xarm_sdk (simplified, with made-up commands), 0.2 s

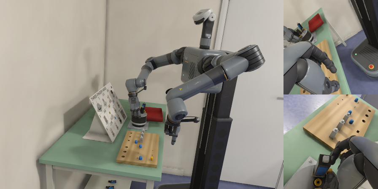R 405 -102 96, -27 -27 -92, 14 94 -31, 7, tips 17 30 107, 25 63 109, 6 44 75, -13 40 66. L 326 381 171, -1 0 -100, 17 99 0, 6, tips 17 -30 124, 25 -62 125, 6 -44 75, -13 -40 67. Base. Camera 693 1313 679, -20 -94 -29, -98 18 8
right.set_servo_cartesian([405.3, -102.3, 96.4, -161.2, -12.8, 167.4])
right.set_gripper_position(64)
right.move_thumb(17.0, 29.8, 107.0)
right.move_index(25.4, 63.2, 108.8)
right.move_middle(5.6, 43.8, 74.5)
right.move_ring(-13.1, 40.0, 66.3)
left.set_servo_cartesian([326.4, 381.0, 170.9, -179.8, -0.5, 170.1])
left.set_gripper_position(54)
left.move_thumb(16.5, -30.4, 123.6)
left.move_index(24.9, -62.4, 124.9)
left.move_middle(5.6, -43.6, 74.9)
left.move_ring(-13.1, -40.1, 66.7)
base.move(0.0, 0.0, 0.0)

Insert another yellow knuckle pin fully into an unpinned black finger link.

right.set_servo_cartesian([407.6, -104.7, 96.2, -161.3, -12.6, 167.2])
right.set_gripper_position(136)
right.move_thumb(19.1, 21.3, 108.0)
right.move_index(25.8, 63.5, 108.7)
right.move_middle(5.6, 43.9, 74.1)
right.move_ring(-13.1, 40.0, 66.7)
left.set_servo_cartesian([325.2, 379.8, 171.8, -179.9, -0.4, 170.1])
left.set_gripper_position(52)
left.move_thumb(15.9, -30.4, 123.6)
left.move_index(24.5, -62.4, 124.9)
left.move_middle(5.6, -43.6, 75.0)
left.move_ring(-13.3, -40.0, 66.2)
